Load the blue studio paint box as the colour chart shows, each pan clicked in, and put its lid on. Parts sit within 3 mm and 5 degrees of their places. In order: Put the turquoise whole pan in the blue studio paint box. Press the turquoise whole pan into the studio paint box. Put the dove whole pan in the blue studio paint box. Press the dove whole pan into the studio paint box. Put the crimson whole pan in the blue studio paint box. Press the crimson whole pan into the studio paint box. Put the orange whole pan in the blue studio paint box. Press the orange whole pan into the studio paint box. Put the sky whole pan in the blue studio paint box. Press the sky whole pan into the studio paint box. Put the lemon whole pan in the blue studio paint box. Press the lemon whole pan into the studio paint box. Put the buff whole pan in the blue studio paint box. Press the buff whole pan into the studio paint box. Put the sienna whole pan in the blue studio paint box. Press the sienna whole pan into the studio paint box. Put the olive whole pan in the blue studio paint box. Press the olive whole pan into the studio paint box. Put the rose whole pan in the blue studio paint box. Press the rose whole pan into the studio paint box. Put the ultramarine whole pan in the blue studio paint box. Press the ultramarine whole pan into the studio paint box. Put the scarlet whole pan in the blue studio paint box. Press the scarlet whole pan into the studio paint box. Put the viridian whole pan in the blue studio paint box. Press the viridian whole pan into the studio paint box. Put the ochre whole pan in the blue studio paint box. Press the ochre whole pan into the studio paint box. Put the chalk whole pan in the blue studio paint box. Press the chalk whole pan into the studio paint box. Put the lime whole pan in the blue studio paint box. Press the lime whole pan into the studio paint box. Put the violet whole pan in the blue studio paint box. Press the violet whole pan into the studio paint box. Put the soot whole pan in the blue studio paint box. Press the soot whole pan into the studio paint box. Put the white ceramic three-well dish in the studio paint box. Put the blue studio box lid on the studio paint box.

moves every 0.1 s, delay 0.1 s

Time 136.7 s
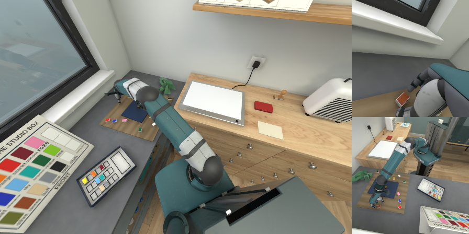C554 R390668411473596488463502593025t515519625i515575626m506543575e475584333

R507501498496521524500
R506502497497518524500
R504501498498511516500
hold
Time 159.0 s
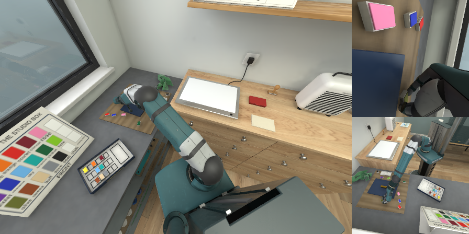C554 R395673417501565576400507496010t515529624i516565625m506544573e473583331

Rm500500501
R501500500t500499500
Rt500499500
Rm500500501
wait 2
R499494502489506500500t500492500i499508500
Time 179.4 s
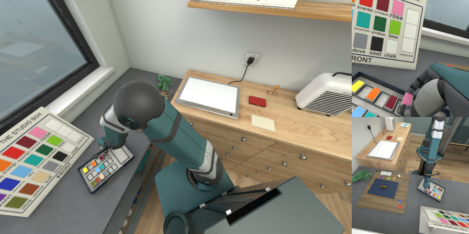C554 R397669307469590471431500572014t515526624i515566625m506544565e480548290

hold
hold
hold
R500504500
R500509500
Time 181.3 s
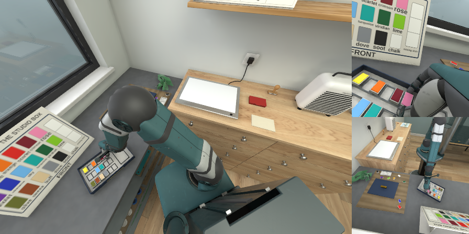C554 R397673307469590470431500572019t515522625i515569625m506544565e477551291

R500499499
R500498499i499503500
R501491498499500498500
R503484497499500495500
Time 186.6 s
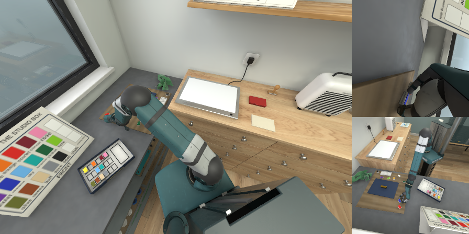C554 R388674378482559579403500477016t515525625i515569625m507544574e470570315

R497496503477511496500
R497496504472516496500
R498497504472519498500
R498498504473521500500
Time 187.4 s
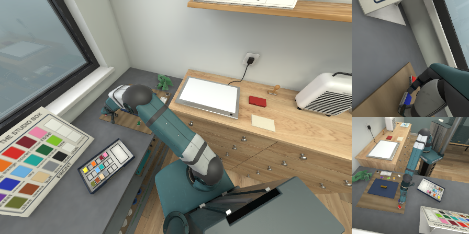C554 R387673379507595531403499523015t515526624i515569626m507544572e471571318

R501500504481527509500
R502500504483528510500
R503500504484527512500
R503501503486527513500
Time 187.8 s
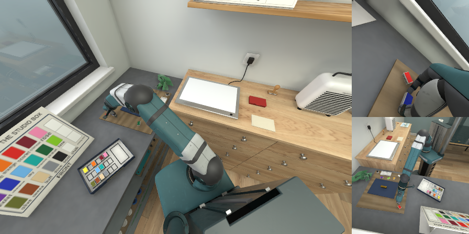C554 R387673380502600502418500558015t515526624i515569626m507544572e471572320

R503501502486527515500
R504501502487527517500
R505502502488526519500
R505503501490524521500
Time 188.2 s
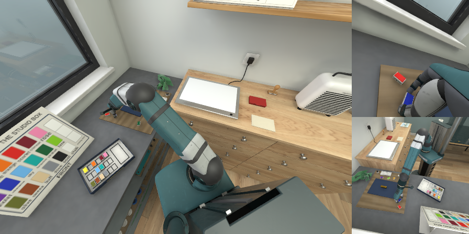C554 R387673380478597486446500584015t515526624i515569626m507544572e473571321

R505503500491523523500
R505503500492521525500
R505504500494518524500
hold
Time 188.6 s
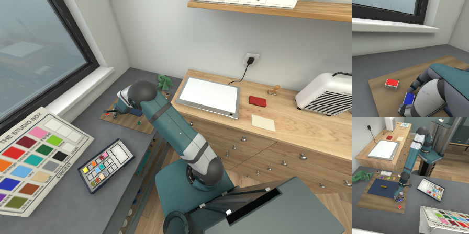C554 R388674380441580488479500598015t515526624i515569626m507544572e474570321

R501502500499501502500
R499501500
hold
hold
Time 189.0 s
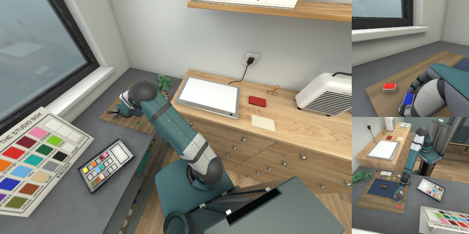C554 R388674380436576489483500599015t515526624i515569626m507544572e474570321

Rt500505499i501494498m500500499
R500500499t500506499i501492498m500500497
R500494500t500507499
R499488500t500506499i501494499m500500497
R499483500t500504499i500496499m500500497
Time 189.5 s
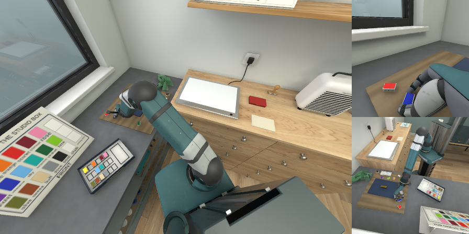C554 R388672380436576489483500599014t515526624i515567625m507544570e475568320

R500484500
R500489500
hold
R500499500
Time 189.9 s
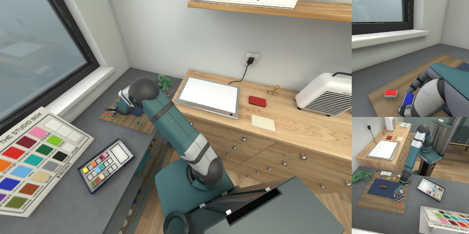C554 R388667380436576489483500599014t515526624i515567625m507544567e476566319

hold
R500500500
R500506500
R500512500
R501515500
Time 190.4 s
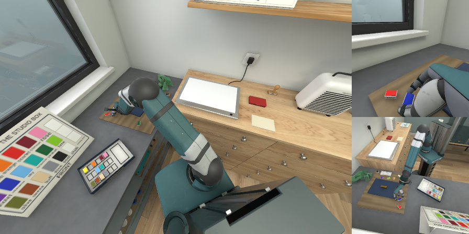C554 R388668380436576489483500599014t515526624i515567625m507544567e476566319

R501514500t501503500i501497500m500500501
R500509500t500501500i500499500m500500501
Rt500499500i500501500m500500499
Rt500497500i500503500m500500499
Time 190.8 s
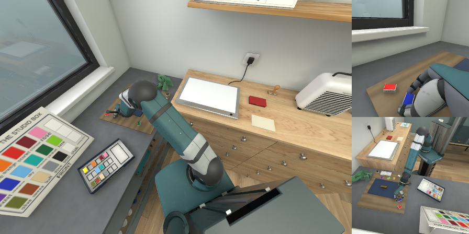C554 R388673380436576489483500599015t515526624i515568625m507544568e474569321

Rt500495500i500505500
Rt500494500i500506500m500500502
Ri500504500m500500505
Rm499500506
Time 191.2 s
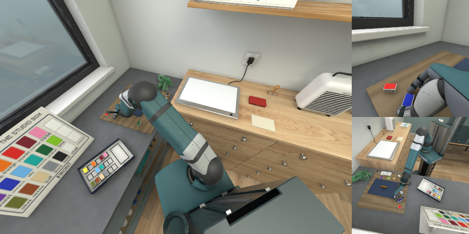C554 R388673380436576489483500599022t515522624i515573625m507544567e474569321

Rm499500505
hold
hold
Rm500500501
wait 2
R501498500
R502490499
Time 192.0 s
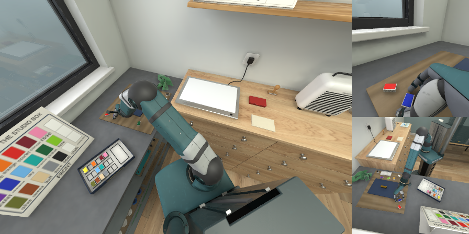C554 R388673380436576489483500599025t515519624i515575625m506543574e474569321

R503482497
R507482491500499500500
R510488486
R508494489
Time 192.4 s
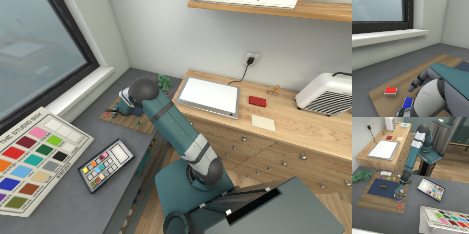C554 R390668378436576489483500599025t515519624i515575625m506543574e476565319

R503498495
hold
hold
R496504506501498496500
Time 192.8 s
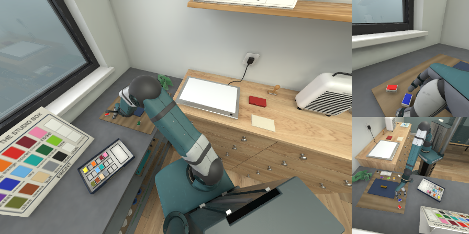C554 R392667375436576488482500598025t515519624i515575625m506543574e478562317

R493508512501497494500
R493511513501497494500
R497512508
R499512503501499499500
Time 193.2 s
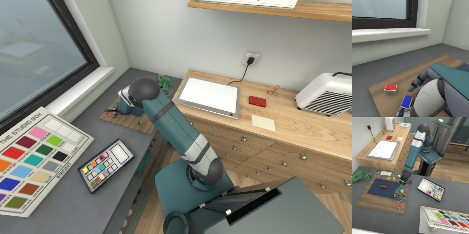C554 R390670379441580487479500598025t515519624i515575625m506543574e476566319

R500511501
R500507501
hold
R501501500
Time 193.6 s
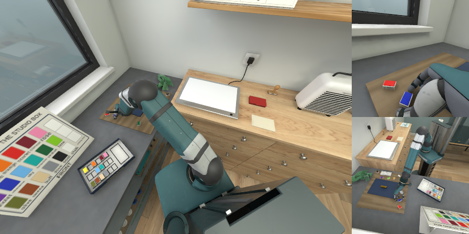C554 R389674380442581488478500598025t515519624i515575625m506543574e475569321

Rt500505500i500495500
hold
Rt499505500i500495500
Rt499505500i500495500
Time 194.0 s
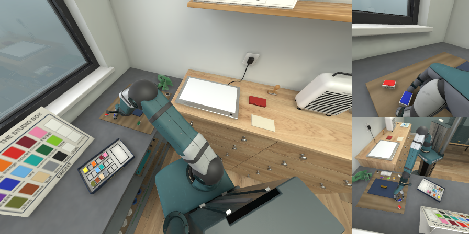C554 R389674380442581488479500598021t516521625i515571625m506543574e475569321

Rt499505500i500495500
Rt499506500
Rt499504499
Rt500508498i501493498m500500498
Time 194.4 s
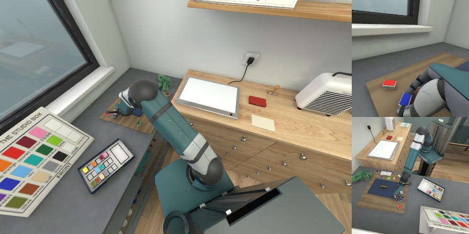C554 R389674380442581487479500598016t516524625i515567626m506543574e475569321

R500500501m500500497
R500494501t500508498i501493498m500500497
R500487501t499505499i500496499m500500497
R500482500t499504499m500500497
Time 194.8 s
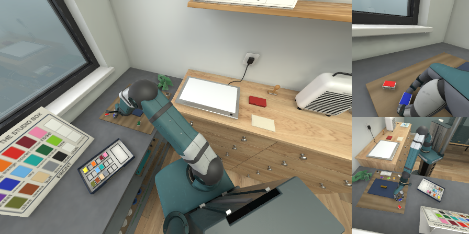C554 R389672380442581488479500598014t516525624i516566625m506543571e475568320

R500483500m500500497
R500489500
Rt501504500
hold
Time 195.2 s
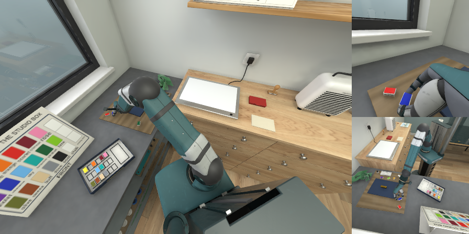C554 R389667380442581488479500598015t515525624i515566625m506543568e477565319

hold
R500495490500499500500
R500491477500497500500
R501491459500495500500
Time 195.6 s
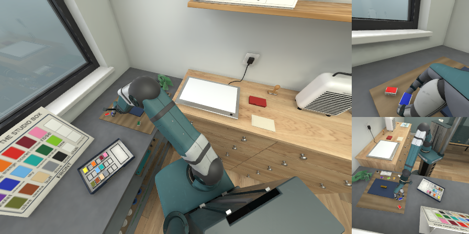C554 R389665376442581487477500597015t516525625i515566625m506543568e478562317

R501495446499493501500
R500498437499492501500
R499500434499491501500
R499500432499490501500
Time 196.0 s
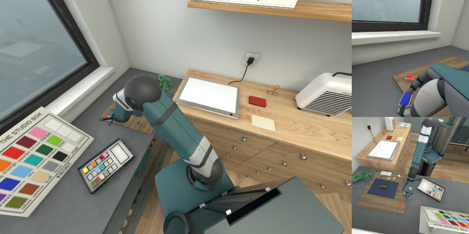C554 R390664352443580480467500594015t516525625i515566625m506543568e479555307

R499500431499489501500t500506498
R499500430499489501500i501494499m500501499
R499500431499489501500t501507498m500501498
R498500431499488501500i501493499
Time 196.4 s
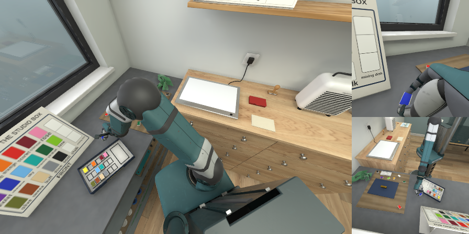C554 R390664328445579473455500589015t516525624i515566625m506544567e479552300

R498501430499488501500m500500498
R499501431499488501500
R499501433499488501500t500507499
R499502441499489501500
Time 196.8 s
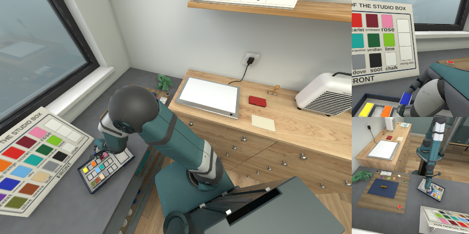C554 R390664298450578462439500579015t516525624i515566626m506544565e479549287

R499505451499491501500
R499511465499494500500
R499516478499496500500t500506499
R499512489t500504500i500496499m500500501
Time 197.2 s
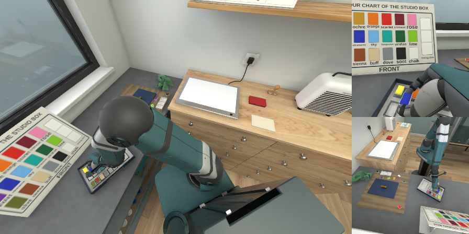C554 R390667285453577457432500573015t516525624i515566626m506544565e477550283

R500505495
Rt500504499m500500502
Rm500500502
R500501500
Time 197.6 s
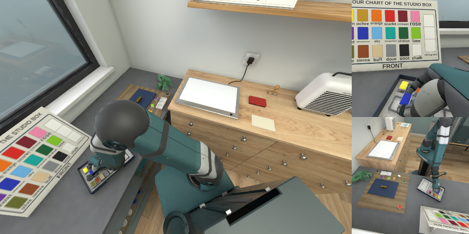C554 R390669283454577456431500573015t516525625i515566625m506544566e474552282

R500504500501499499500
R500508500
R500509500501499499500
R500507500
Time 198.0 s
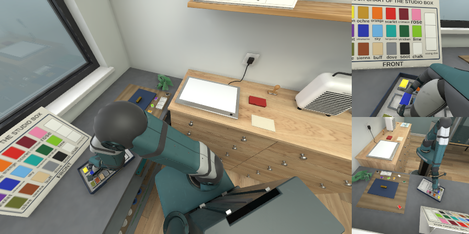C554 R390672282455578457431500572015t516525624i515566625m506544567e472553282

R500504501
hold
R500500500
hold
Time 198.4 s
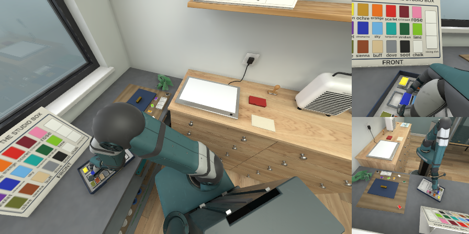C554 R390673283455578457430500572015t516525624i515566625m506544567e472554282

Rt500503499i500497499
Rt500501500i500499500
Rt500499500i500501500
Rt500497500i500503500
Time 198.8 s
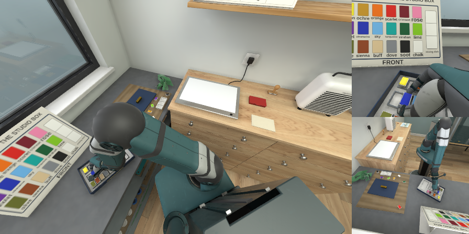C554 R390673283455578457430500572016t515524624i515567626m506544567e472554282

Rt500497500i500503500
hold
Rt500500501i500502500m500500502
R500499500t500501500
R501497500
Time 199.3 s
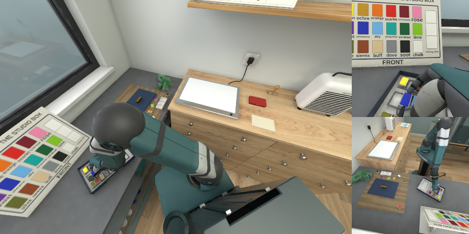C554 R390673283455578457430500572020t515522624i515570625m506544568e472554282

R502490499500500498500m500500502
R504484496499499494500m500500502
R507486491499498487500t500499500m500500502
R510492488499496482500m500500502
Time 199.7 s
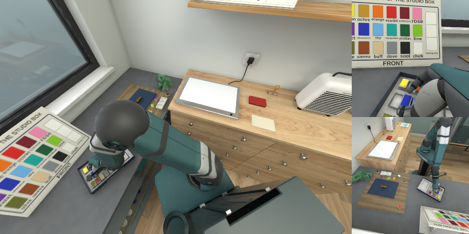C554 R391669281460580456430504571019t515523624i515571625m506544571e477549281

R507499491500497486500m500500502
R503504496m500500502
R500508500m500500502
R499508501m500500502
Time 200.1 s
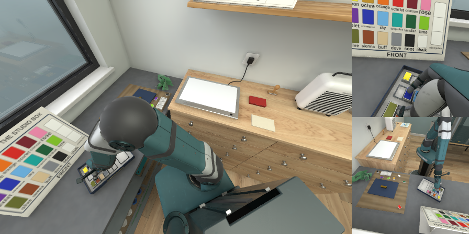C554 R394669279474585455429515569020t515523624i515571625m506544572e479548280

R500510500
R500512499
Ri499505501
R501510498
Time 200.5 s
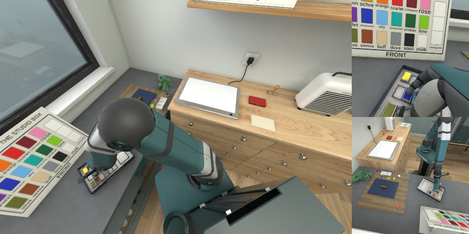C554 R393670279473585455429514569017t515523624i516567624m506543574e477549281

R502510497i498508502
Ri498509502
R502507497i497510502
R501497499i497511502
R500486504499501497500t500501500i498508502
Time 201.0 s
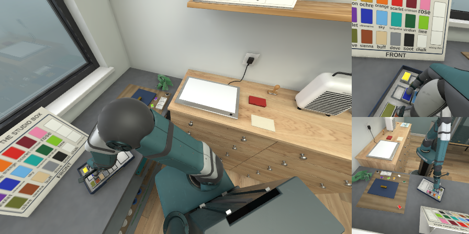C554 R393670280472585455429513569017t515522624i517566624m506544574e477549281

R497482520500503498500t500506499i499499500m500500499
R494484538502505499500t500508499i501490498m500500497
R491490553503506498500
R490495561503507498500t500497500i500501500m500500501
